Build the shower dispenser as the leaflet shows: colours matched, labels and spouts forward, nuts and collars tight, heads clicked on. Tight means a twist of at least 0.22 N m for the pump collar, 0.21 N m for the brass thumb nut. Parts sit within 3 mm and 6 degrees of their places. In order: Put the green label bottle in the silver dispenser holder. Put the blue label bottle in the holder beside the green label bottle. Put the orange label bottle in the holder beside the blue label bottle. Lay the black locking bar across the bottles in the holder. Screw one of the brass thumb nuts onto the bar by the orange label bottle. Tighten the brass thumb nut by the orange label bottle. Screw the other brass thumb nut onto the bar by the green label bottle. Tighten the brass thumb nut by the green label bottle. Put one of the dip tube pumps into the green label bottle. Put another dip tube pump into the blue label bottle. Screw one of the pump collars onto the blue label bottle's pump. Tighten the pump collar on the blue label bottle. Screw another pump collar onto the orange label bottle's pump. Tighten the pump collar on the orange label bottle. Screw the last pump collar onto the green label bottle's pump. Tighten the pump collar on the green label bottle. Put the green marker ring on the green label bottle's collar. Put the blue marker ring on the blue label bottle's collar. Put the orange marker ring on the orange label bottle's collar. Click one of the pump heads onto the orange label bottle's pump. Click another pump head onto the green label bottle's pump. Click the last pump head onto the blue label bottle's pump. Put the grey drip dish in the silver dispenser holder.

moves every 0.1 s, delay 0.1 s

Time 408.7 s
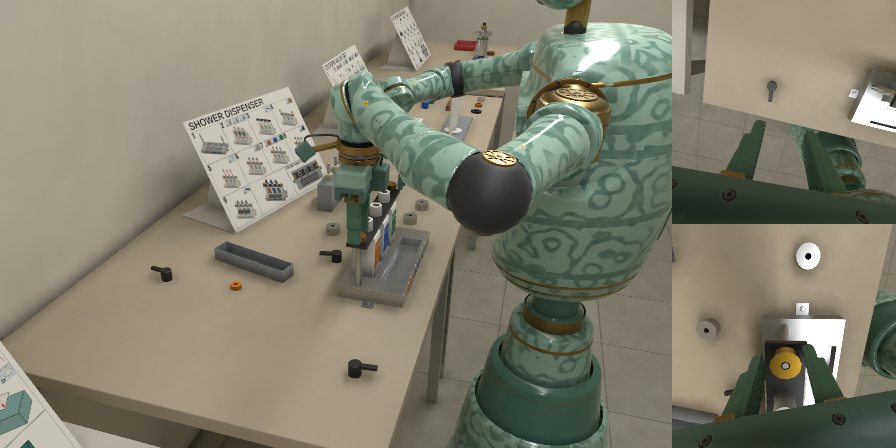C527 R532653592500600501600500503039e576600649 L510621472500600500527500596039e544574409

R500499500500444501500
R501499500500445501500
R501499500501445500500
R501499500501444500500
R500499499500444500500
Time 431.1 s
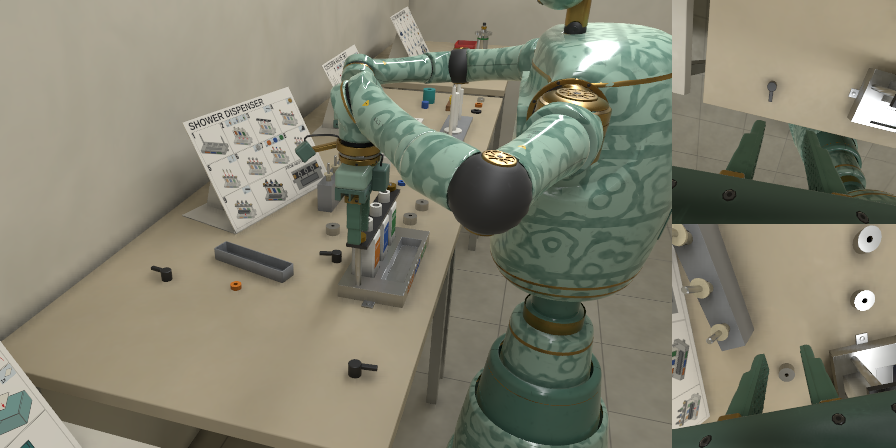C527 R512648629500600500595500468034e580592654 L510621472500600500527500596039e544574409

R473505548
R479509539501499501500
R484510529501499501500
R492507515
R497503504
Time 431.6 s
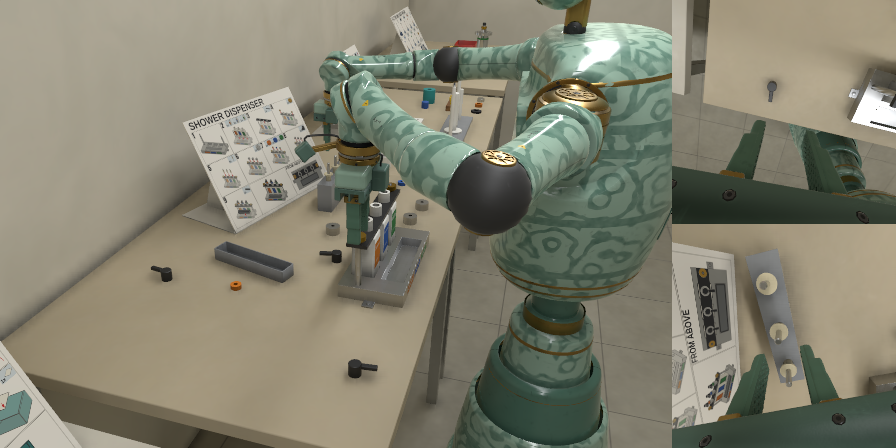C527 R500651652500600499596500471034e572591648 L509621472500600500527500596039e544574409

hold
hold
hold
R501500500
R502501501
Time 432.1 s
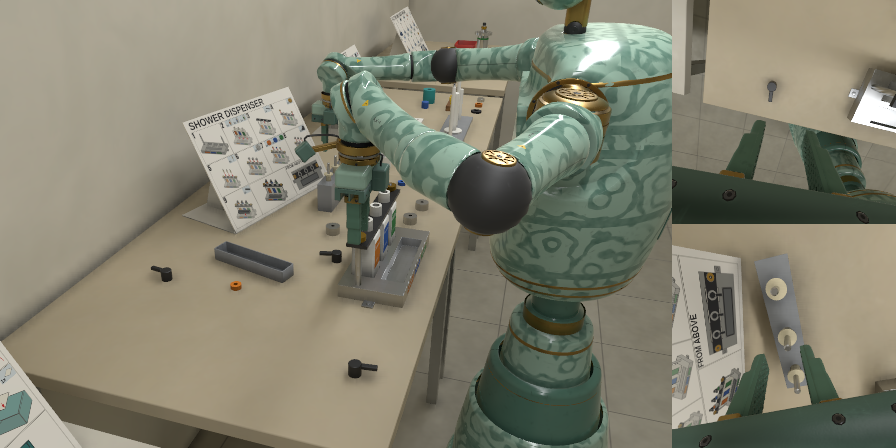C527 R499652653499600500596501471034e571591648 L510621472500600500527500596039e544574409

R503501501
R503501501
R502503501
R501504501
R500505500
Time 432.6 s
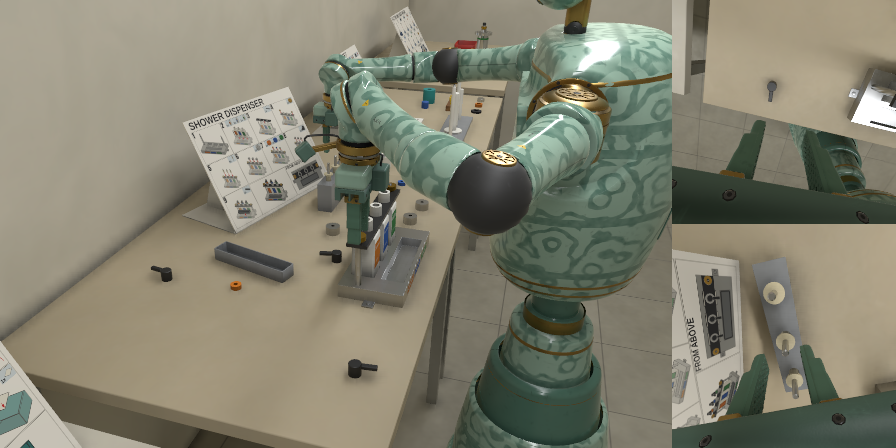C527 R500653654499600500596501471034e572591648 L510621472500600500527500596039e544574409

R500505500
R501505500
R501505500
R500505500
R500504499
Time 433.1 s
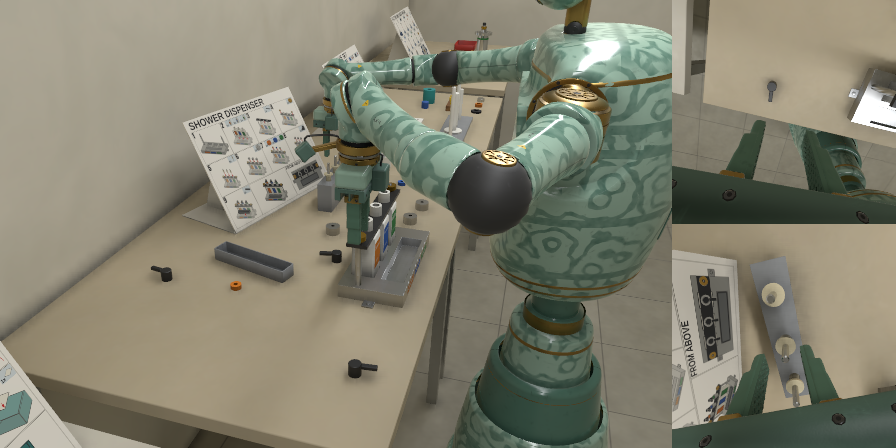C527 R500656654499600500596501471034e572593648 L510621472500600500527500596039e544574409

R500504500
R500505500
R501505500
R501505500
R500505500
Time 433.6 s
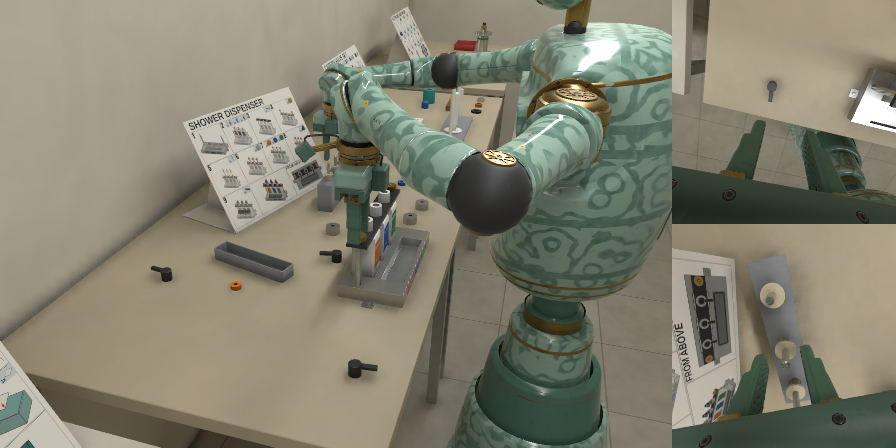C527 R500659654499600500596501471034e572594647 L510621472500600500527500596039e544574409

R500504499
R500502499
hold
hold
R503500502
R505500502500500500466
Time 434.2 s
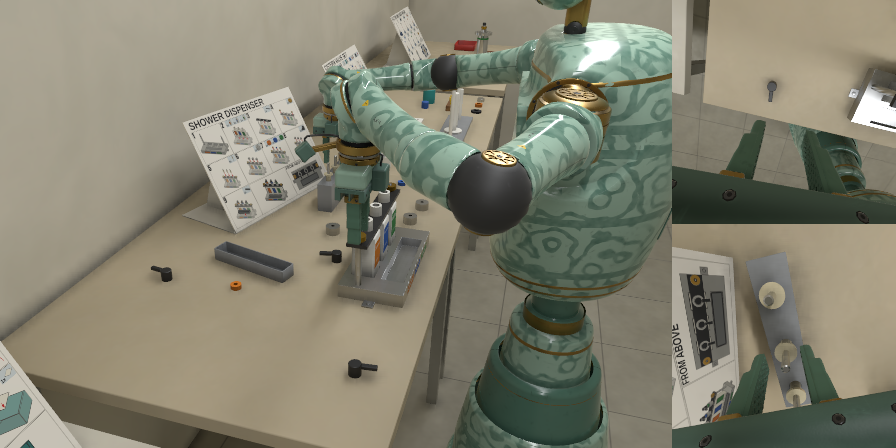C527 R500661654499600500596501472034e571595647 L510621472500600500527500596039e544574409

R504499501
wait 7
R501499500
hold
hold
R502484500
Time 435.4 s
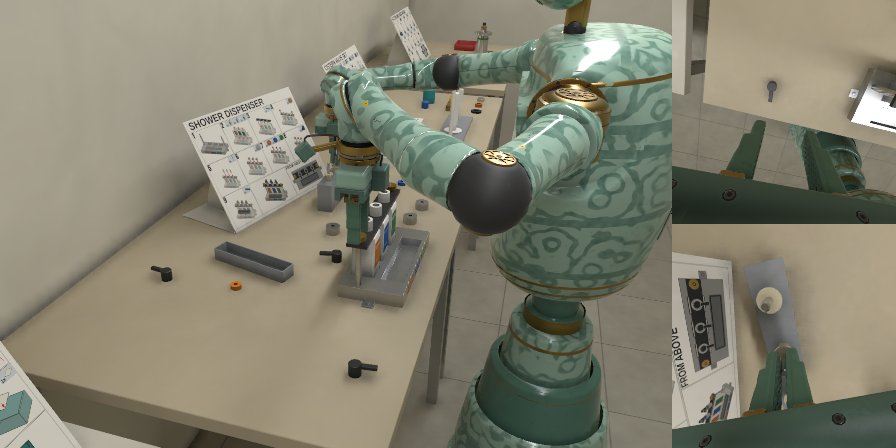C527 R501660654499600500596501472007e573595648 L510621472500600500527500596039e544574409

R502467500
R502452500
R501445496
R501452479
R500466459500499499500
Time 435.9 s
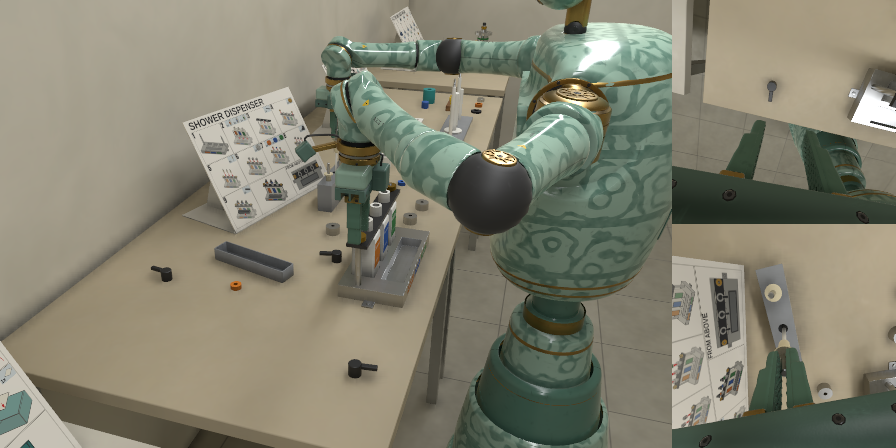C527 R501639653499600500596501471007e574586651 L510621472500600500527500596039e544574409

R500477446
R501482441
R505486439
R509486439
R514486441
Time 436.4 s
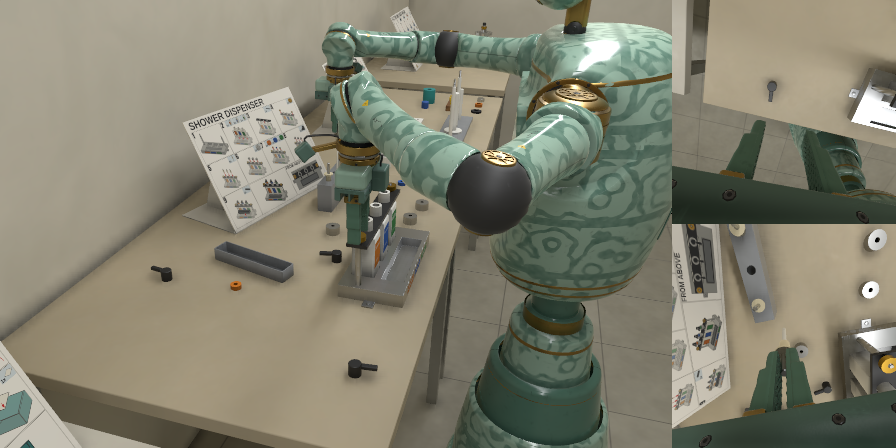C527 R502629624499600501596501472007e571581649 L510621472500600500527500596039e544574409

R520486442
R526486445
R531486447e492502492
R535488450e491506490
R537490453e490504489
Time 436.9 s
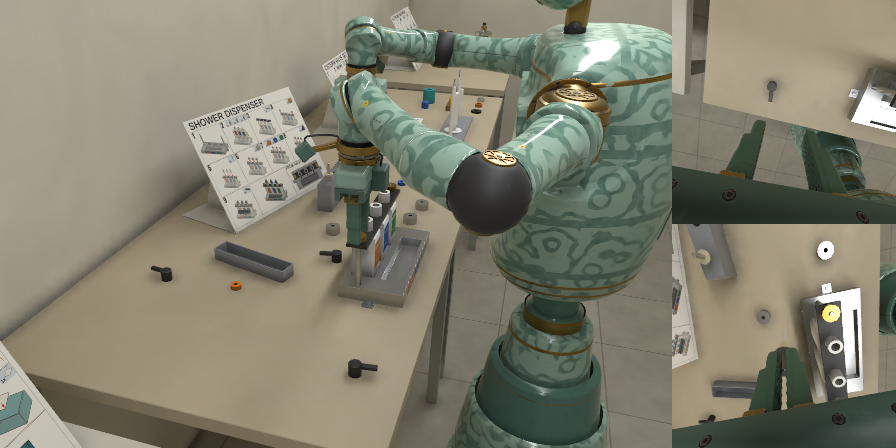C527 R515621594499600501596501472007e566580645 L510621472500600500527500596039e544574409

R532494461
R524498471
R515501482499501499500
R509502490
R504502496
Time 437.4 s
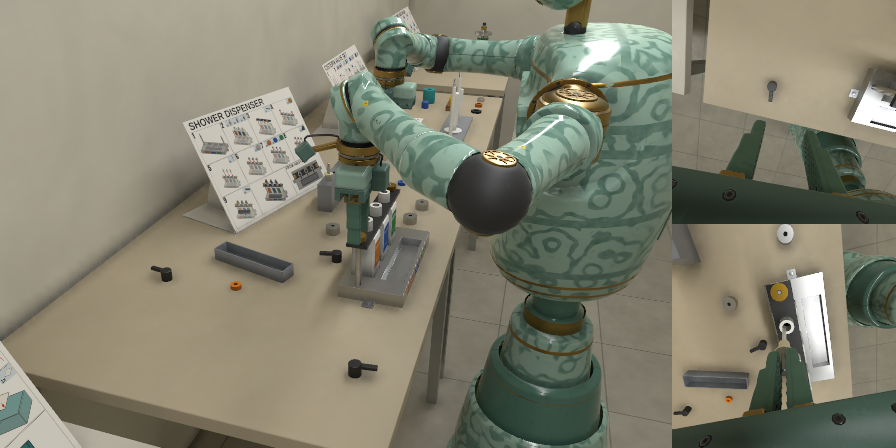C527 R528619578500600500596500471007e562582640 L510621472500600500527500596039e544574409

hold
hold
hold
R499503499
R498508499
R499515500
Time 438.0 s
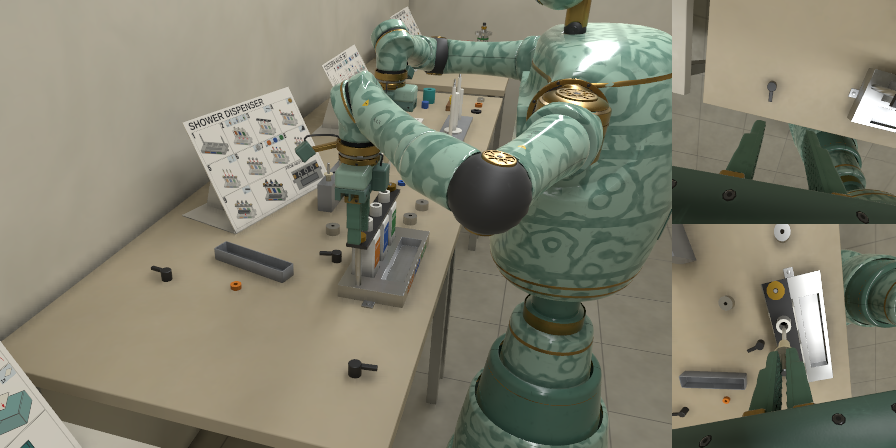C527 R528621578500600500596500471007e562583639 L510621472500600500527500596039e544574409

R500521500
R500525500
R500526500
R500523500
R500517500
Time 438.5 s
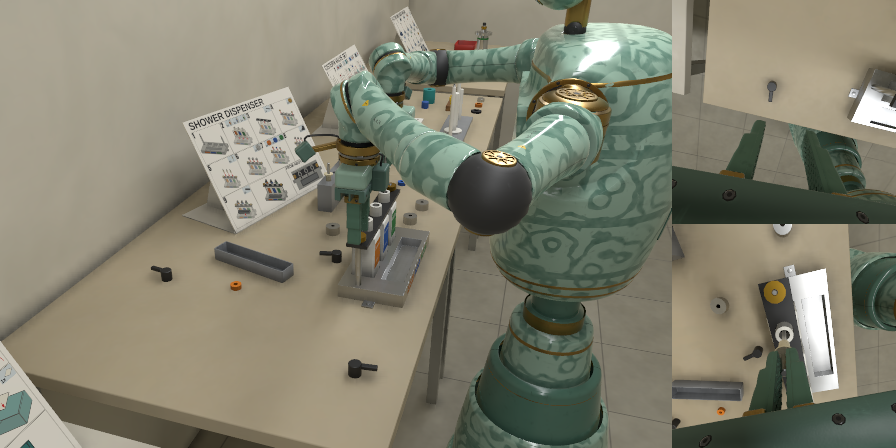C527 R528633578500600500596500471007e563591639 L510621472500600500527500596039e544574409

R500511500e502502502
R500506500e501497502
hold
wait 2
R501500500
R502502501
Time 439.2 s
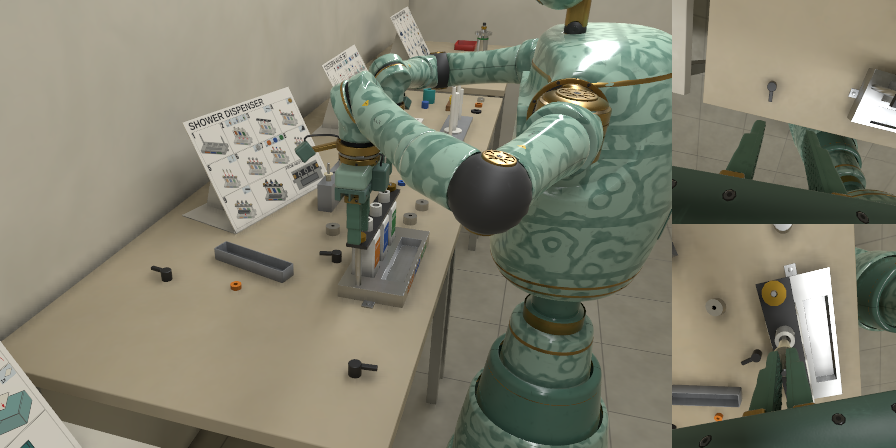C527 R528637578500600500596500471007e564592640 L510621472500600500527500596039e544574409

R502503501
R501504500
R500505499
R500506499
R500505500
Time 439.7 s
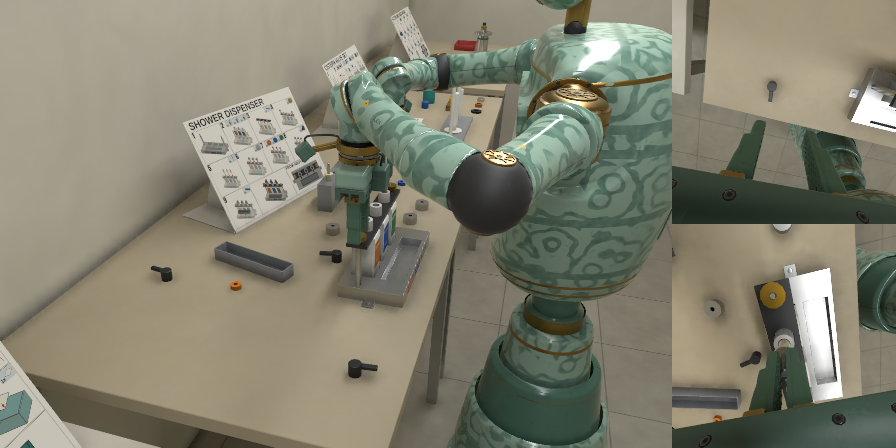C527 R528639578500600500596500471007e564594640 L510621472500600500527500596039e544574409

R501505500
R501505500
R500505500
R500505500
R500505500
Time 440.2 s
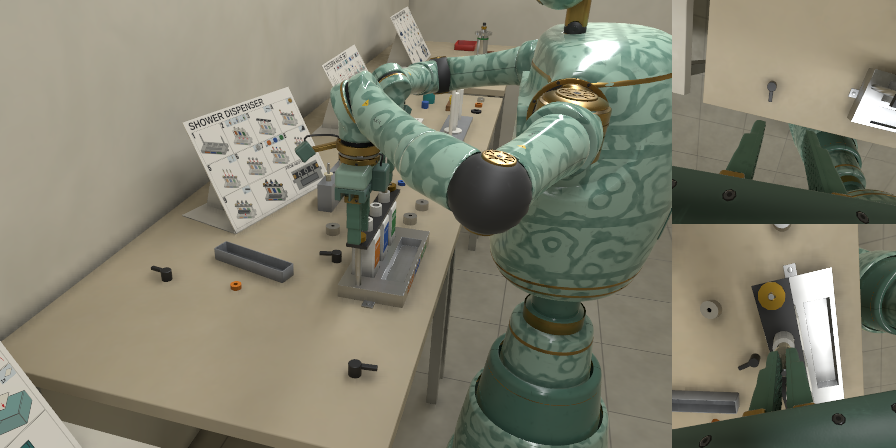C527 R528642578500600500596500471007e565595640 L510621472500600500527500596039e544574409

R500505500
R500505500
R501505500
R501505500
R500504500
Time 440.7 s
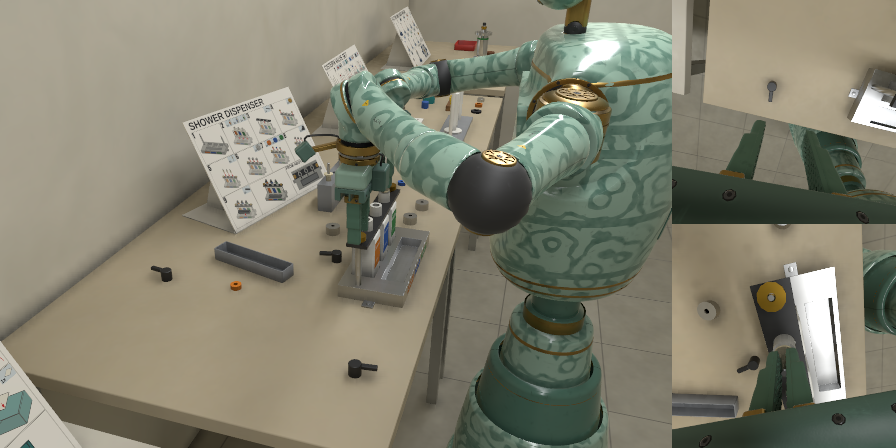C527 R528645578500600500596500471007e565597639 L510621472500600500527500596039e544574409

R500502500
R500500500
hold
hold
hold
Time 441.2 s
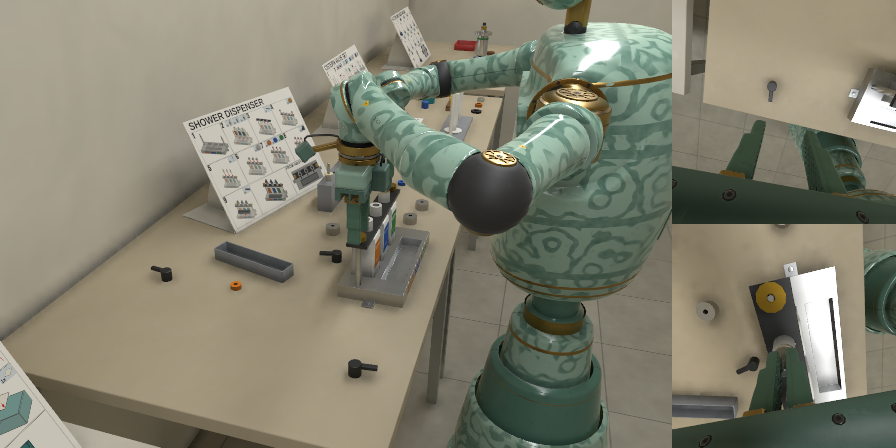C527 R528646578500600500596500471007e565598639 L510621472500600500527500596039e544574409

hold
hold
R500500500500500500518
hold
hold
R501499500
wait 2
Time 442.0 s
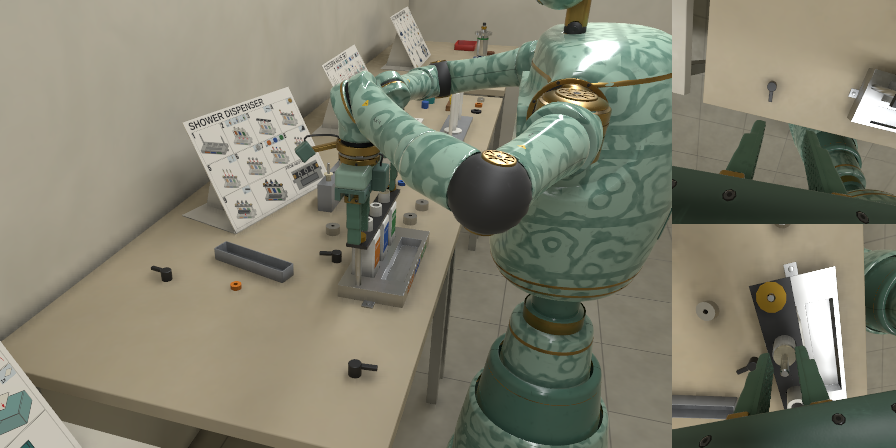C527 R528646578500600500596500471025e565598639 L510621472500600500527500596039e544574409

hold
R501487500
R499474503
R492469516
R484471531500500500509
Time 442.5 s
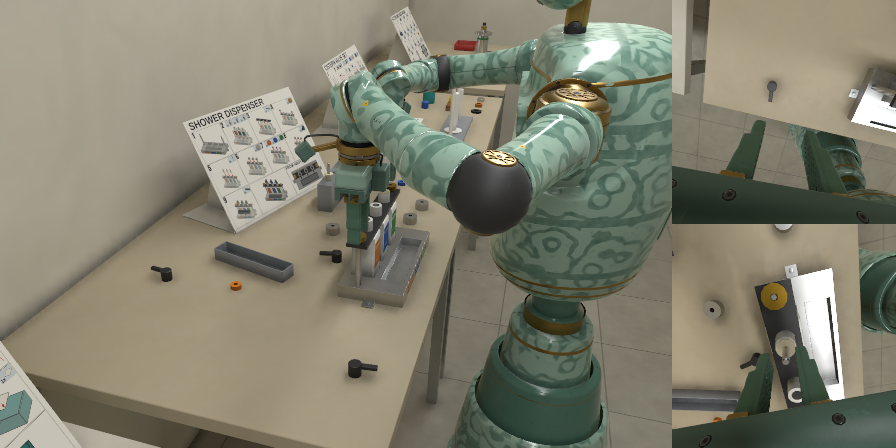C527 R527639579500600500596500471025e565594640 L510621472500600500527500596039e544574409

R478476542
R475482547
R474489548
R474496548
R474505549
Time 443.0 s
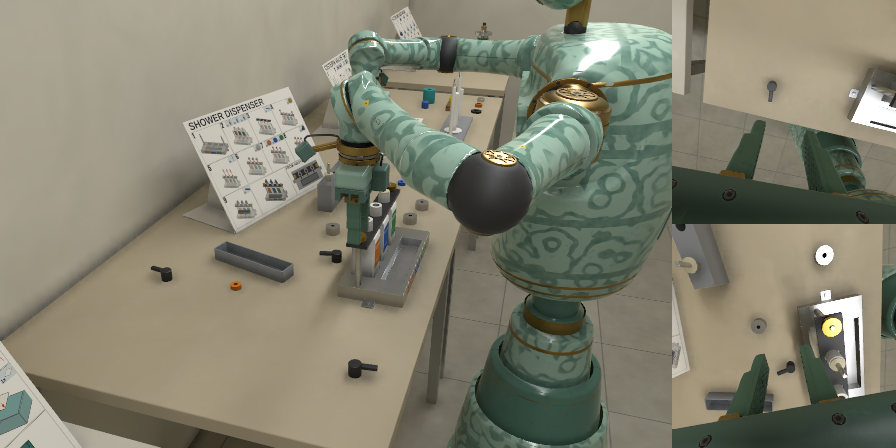C527 R515629602500600500596500471034e570584648 L510621472500600500527500596039e544574409

R474514548
R475522546
R477528543
R478532541
R479534538
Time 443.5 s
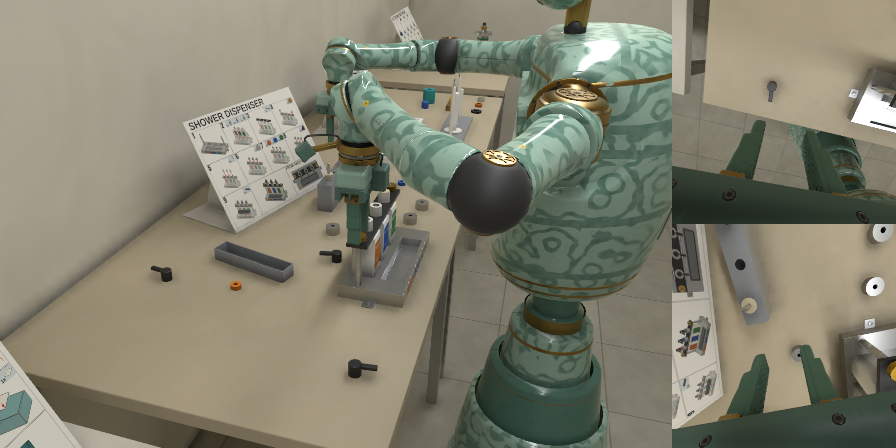C527 R501640627501600499596499471034e571585648 L510621472500600500527500596039e544574409

R483531530
R489526520
R495515510
hold
hold
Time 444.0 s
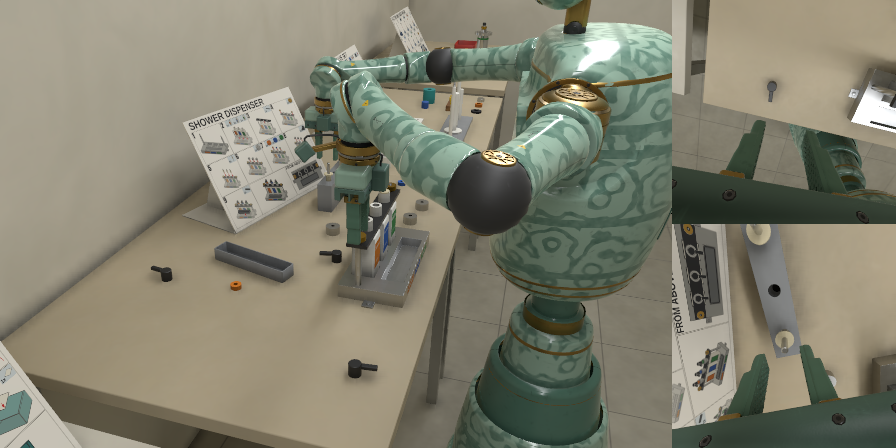C527 R495652639500600500596500471034e567590644 L509621472500600500527500596039e544574409

hold
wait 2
R500500500
R500500499
R500500499
hold
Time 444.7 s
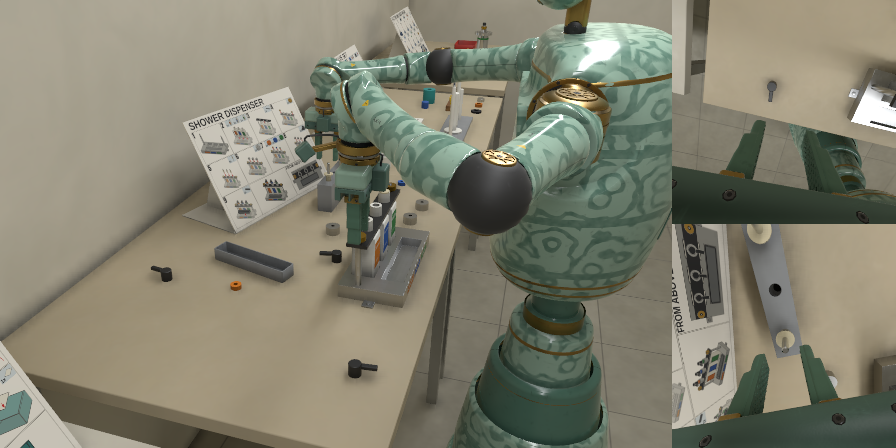C527 R495652639500600500596500471034e567591644 L510621472500600500527500596039e544574409

hold
R501500501
R501502502
R502503502
R501504501
R501505500
R501505500
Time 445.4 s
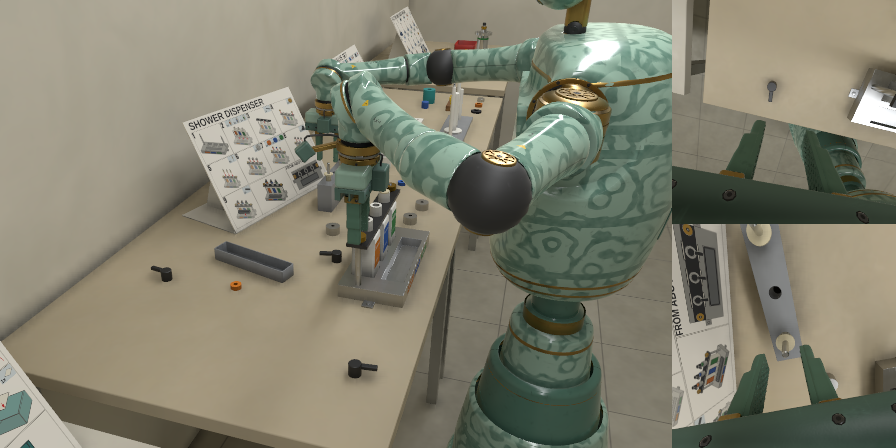C527 R495653640500600500596500471034e567591644 L510621472500600500527500596039e544574409

R500505500
R500504500
R500504500
R500504500
R501505500
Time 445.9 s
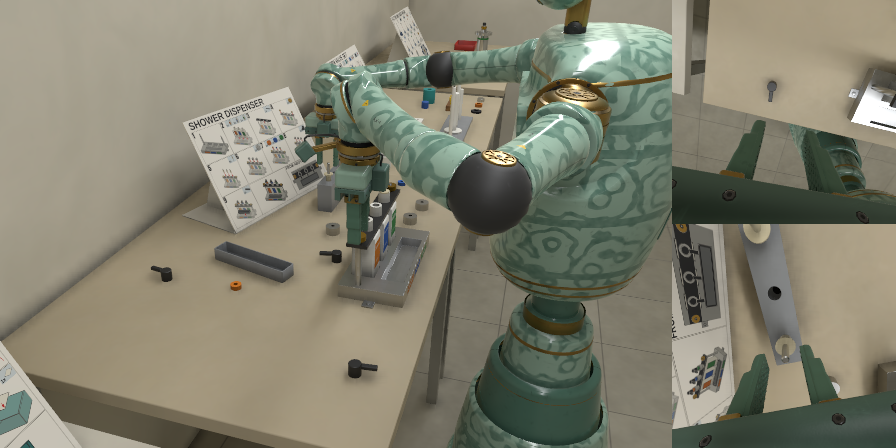C527 R495656640500600500596500471034e567593643 L510621472500600500527500596039e544574409

R501505500
R500505500
R500505500
R501505500
R501504500
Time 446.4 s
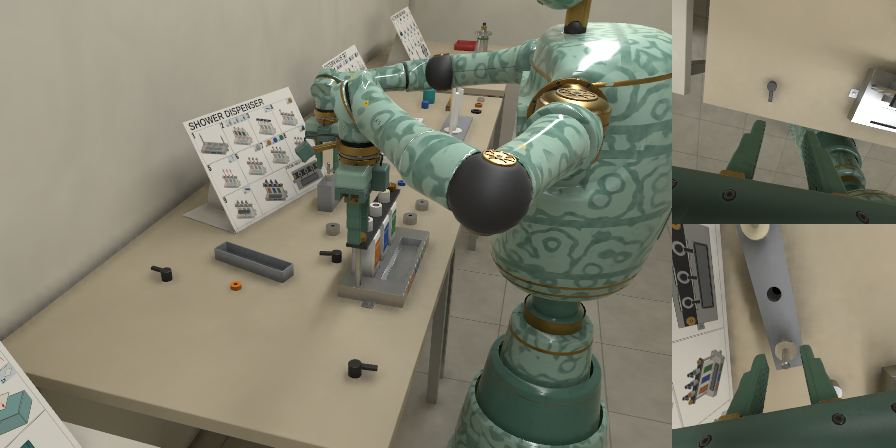C527 R495659640500600500596500471034e567594642 L510621472500600500527500596039e544574409

R500503500
hold
hold
hold
R502499499500500500466
R503499499
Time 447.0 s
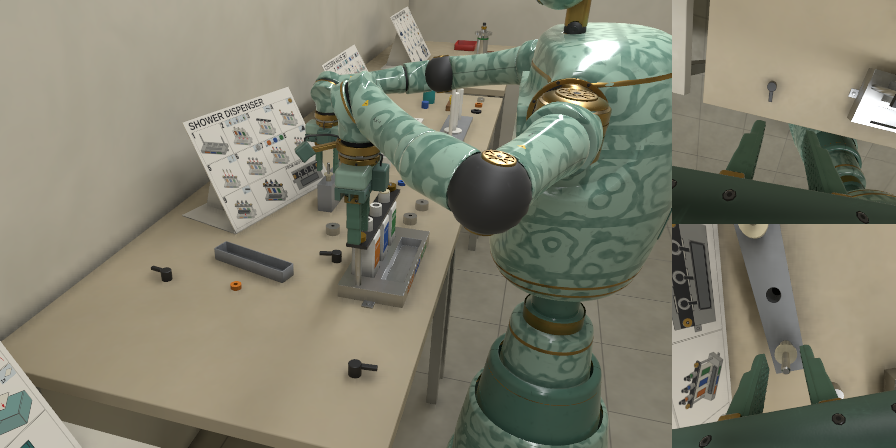C527 R495661640500600500596500471034e567595642 L510621472500600500527500596039e544574409

hold
hold
hold
R501485500
R501468500
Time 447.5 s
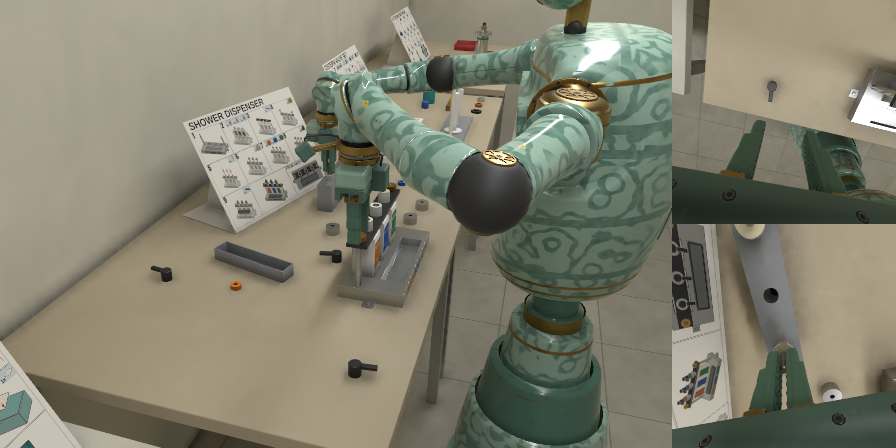C527 R496660639500600500596500471007e567595643 L510621472500600500527500596039e544574409

R501452500
R503445496
R508452480
R513466462
R517477450
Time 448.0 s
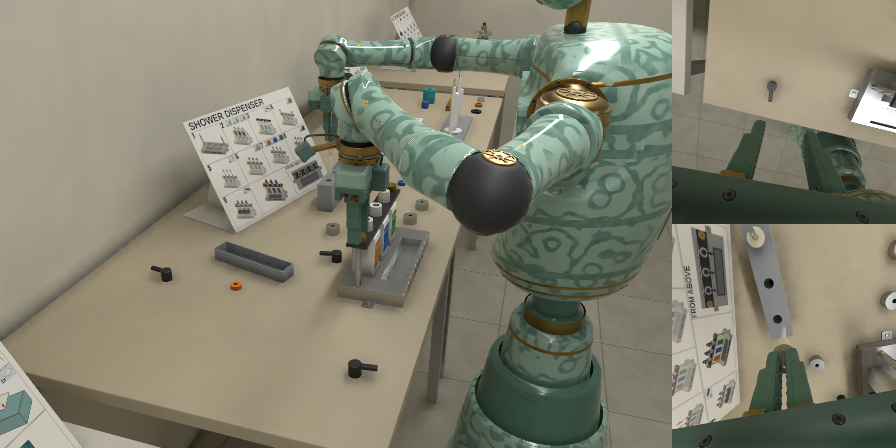C527 R498636634499600501596501471007e569583647 L510621472500600500527500596039e544574409

R519483444
R519485442
R519486442
R520486441
R520487441
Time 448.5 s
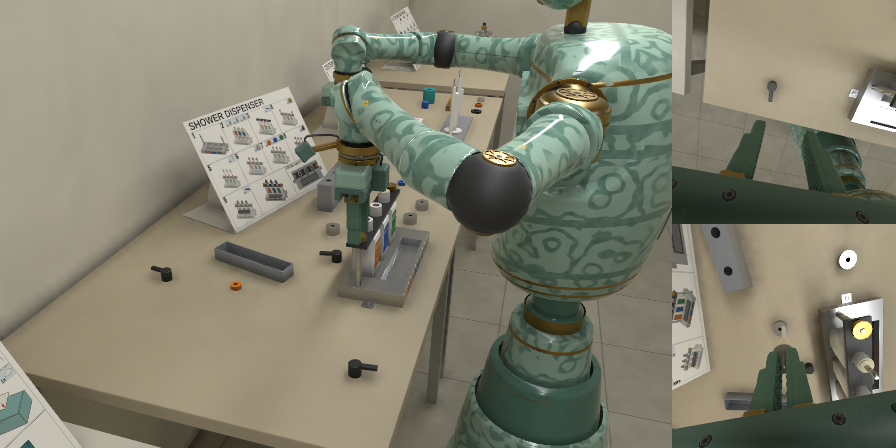C527 R507627604499600501596501471007e567580646 L510621472500600500527500596039e544574409

R519487442e481501479
R519487442e480502476
R519487441
R519488443
R516493453
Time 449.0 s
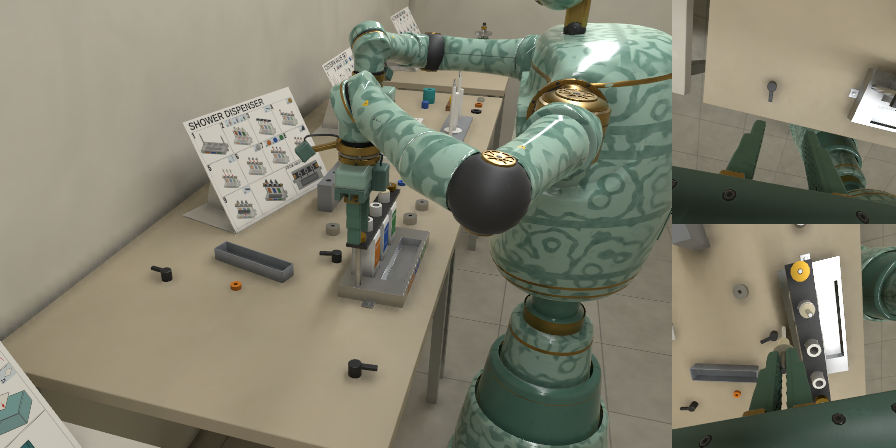C527 R517620573500600501596501471007e557580634 L510621472500600500527500596039e544574409

R512498465
R507501479
R504502489499500500500
hold
hold
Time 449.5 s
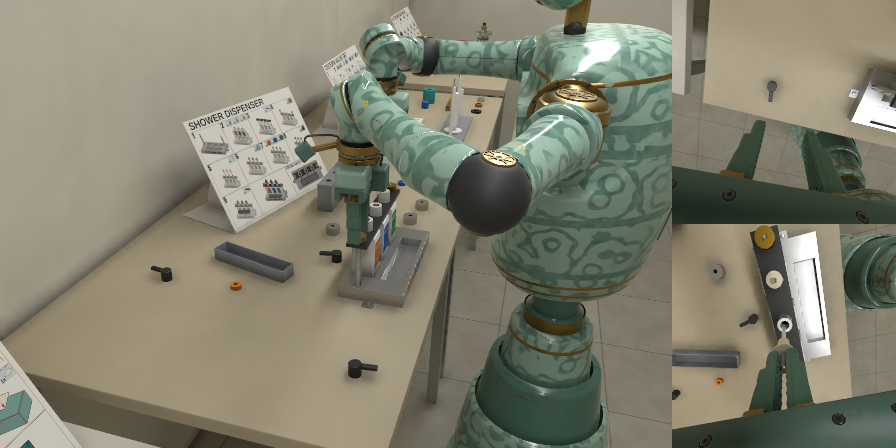C527 R522619559500600500596500471007e552580624 L510621472500600500527500596039e544574409

hold
hold
R500505499
R500511499
R500517499
R500521500
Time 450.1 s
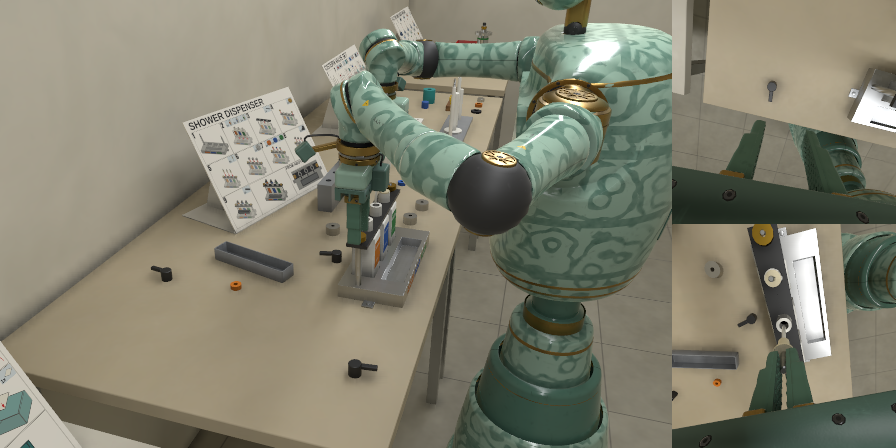C527 R522623559500600500596500471007e551582623 L510621472500600500527500596039e544574409

R500525500
R500526500
R500523500
R501517500
R500511500
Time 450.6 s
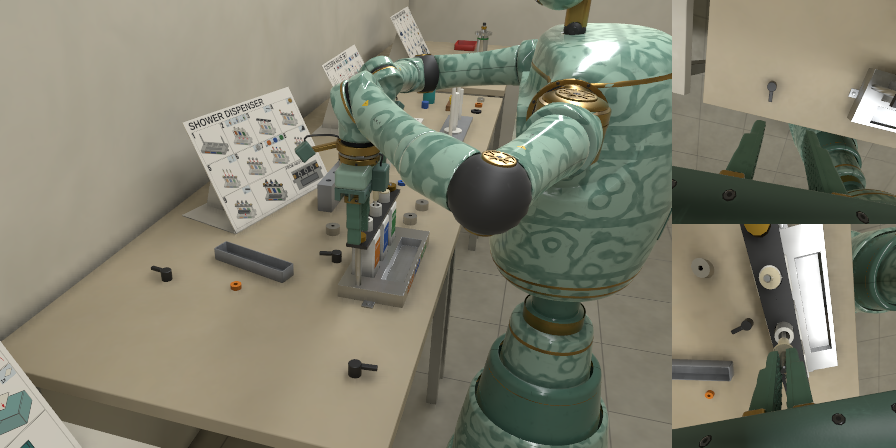C527 R522636559500600500596500471007e553590623 L510621472500600500527500596039e544574409

R501506500
hold
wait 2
R500500500
R501502500
R501504500
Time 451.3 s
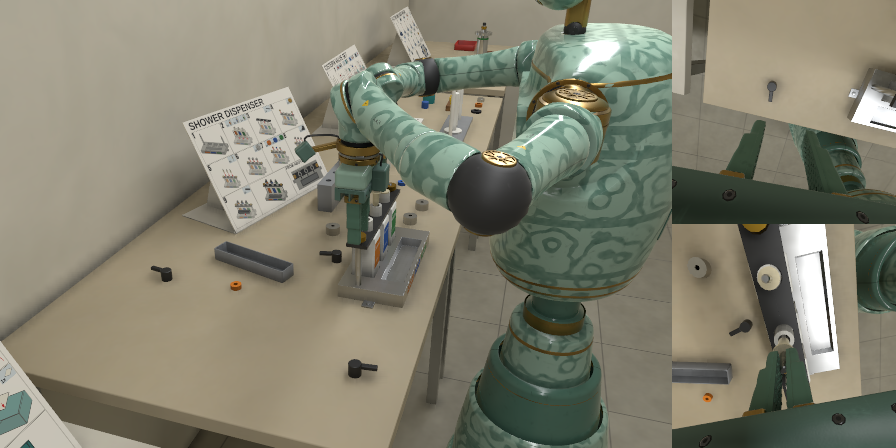C527 R522638559500600500596500471007e553593624 L510621472500600500527500596039e544574409

R501505500
R500505500
R500505500
R500505500
R500505499
